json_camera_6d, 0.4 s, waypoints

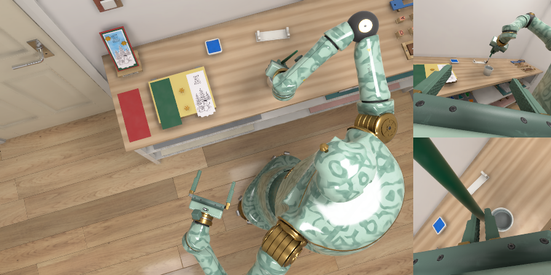R 281 -279 1327, 12 -54 83, 91 40 12, 11. L 32 143 1190, 32 -92 22, 95 30 -11, 110. Base. Camera 1471, -1 -16 -99
{"right": {"position": [0.281, -0.279, 1.327], "rotation": [0.397, -0.744, -0.538, 0.910, 0.398, 0.121], "gripper": 0.011}, "left": {"position": [0.032, 0.143, 1.190], "rotation": [-0.033, -0.245, -0.969, 0.946, 0.304, -0.109], "gripper": 0.110}, "base": [0.000, 0.000, 0.000]}

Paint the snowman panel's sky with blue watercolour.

{"right": {"position": [0.197, -0.294, 1.349], "rotation": [0.352, -0.785, -0.510, 0.933, 0.249, 0.261], "gripper": 0.000}, "left": {"position": [0.032, 0.143, 1.191], "rotation": [-0.033, -0.245, -0.969, 0.946, 0.304, -0.109], "gripper": 0.110}, "base": [0.000, 0.000, 0.000]}
